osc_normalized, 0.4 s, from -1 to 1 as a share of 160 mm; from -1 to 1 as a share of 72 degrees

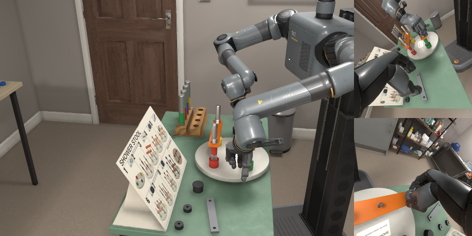R 348 119 173, 1 -1 -100, -45 89 -2, 29, tips 18 25 123, 26 70 125, 6 72 125, -13 41 58. L 479 400 233, 0 1 -100, -1 100 1, 51, tips 17 -13 124, 27 -80 125, 6 -80 124, -13 -40 67. Base. Camera 801 1314 916, -12 -88 -46, -99 15 -3

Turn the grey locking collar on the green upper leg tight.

[-0.003, 0.005, -0.002, 0.007, -0.009, -0.597, 0.71, -0.006, -0.007, 0.006, 0.000, 0.013, 0.005, 0.000, 0.007, 0.006, 0.000, 0.000, 0.000, 0.000, 0.000, 0.000, 0.000, 0.000, 0.000, -0.06, 0.000, 0.000, 0.000, 0.000, 0.000, 0.000, 0.000, 0.000, 0.000, 0.000, 0.000, 0.000, -0.001, 0.000, 0.001]
